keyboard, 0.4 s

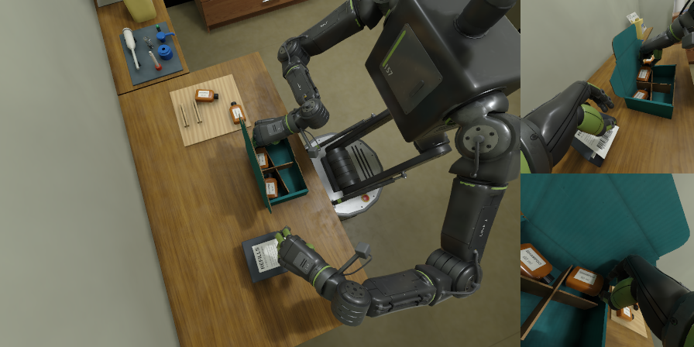R -12 761 342, -32 94 11, -92 -28 -29, 6, tips 15 32 124, 15 61 125, 7 45 62, -11 43 56, -22 42 51. L 79 701 48, -6 91 42, 86 26 -44, 17, tips 15 -31 124, 24 -63 125, 6 -63 125, -10 -40 66, -22 -39 59. Base. Camera 1631, -1 95 31, 100 1 0

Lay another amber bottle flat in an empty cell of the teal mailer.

R> d1 f16 s3 x6 thumb 0 -1 1 index 0 1 1
